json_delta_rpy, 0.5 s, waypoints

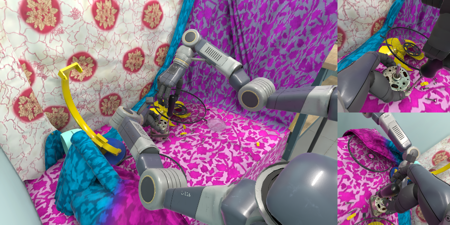R 627 -41 192, 2 13 -99, -14 98 12, 47, tips 15 15 125, 23 77 125, 6 78 125, -10 41 65, -22 40 58. L 675 -16 60, -28 -58 -76, -90 43 0, 68, tips 15 -6 125, 23 -88 126, 6 -89 126, -11 -43 56, -22 -42 51. Camera 73 441 675, 61 -52 -59, -66 -75 -2

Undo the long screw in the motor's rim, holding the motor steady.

{"right": {"position": {"x": -0.2, "y": -2.4, "z": 0.2}, "rotation": {"roll": -0.4, "pitch": 4.0, "yaw": -31.0}, "thumb": {"thumb_x": 0.1, "thumb_y": 0.1, "thumb_z": 0.0}, "index": {"index_x": 0.0, "index_y": 0.1, "index_z": 0.0}, "middle": {"middle_x": 0.0, "middle_y": 0.1, "middle_z": 0.0}, "ring": {"ring_x": 0.0, "ring_y": 0.1, "ring_z": 0.5}, "little": {"little_x": 1.0, "little_y": 0.0, "little_z": 0.7}}, "left": {"position": {"x": 0.1, "y": 0.1, "z": 0.0}, "rotation": {"roll": 0.1, "pitch": 0.1, "yaw": 0.1}, "grip": 0.56, "thumb": {"thumb_x": 3.4, "thumb_y": -43.0, "thumb_z": -9.0}, "index": {"index_x": -1.4, "index_y": 21.4, "index_z": -1.5}, "middle": {"middle_x": -0.2, "middle_y": 22.9, "middle_z": -5.0}, "ring": {"ring_x": -0.2, "ring_y": -0.2, "ring_z": -0.2}, "little": {"little_x": 0.8, "little_y": 0.8, "little_z": 0.7}}}
